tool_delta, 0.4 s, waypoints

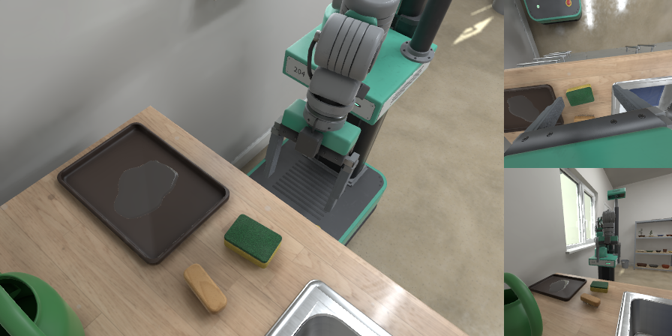R 118 601 425, -11 98 -17, 83 0 -55, 110. Camera 748, 5 79 61, 100 -6 0

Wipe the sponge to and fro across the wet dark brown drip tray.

R449466563499494497500
